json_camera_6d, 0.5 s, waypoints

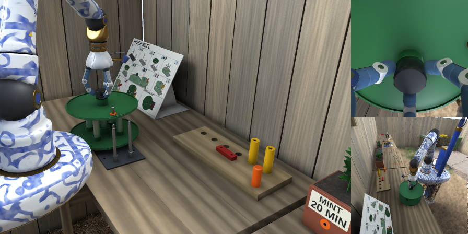R -266 -93 1175, -3 91 42, -28 40 -88, 42, tips 0 -28 146, 25 15 146, -25 15 147. Base. Camera 613, 2 -91 -42
{"arm": {"position": [-0.266, -0.093, 1.175], "rotation": [0.961, 0.142, -0.238, -0.275, 0.397, -0.875], "gripper": 0.042, "thumb": [0.000, -0.028, 0.146], "index": [0.025, 0.015, 0.146], "middle": [-0.025, 0.015, 0.147]}, "base": [0.000, 0.000, 0.000]}

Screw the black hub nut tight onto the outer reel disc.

{"arm": {"position": [-0.266, -0.092, 1.175], "rotation": [0.961, 0.141, -0.236, -0.274, 0.397, -0.876], "gripper": 0.052, "thumb": [0.000, -0.034, 0.146], "index": [0.029, 0.017, 0.146], "middle": [-0.030, 0.018, 0.146]}, "base": [0.000, 0.000, 0.000]}
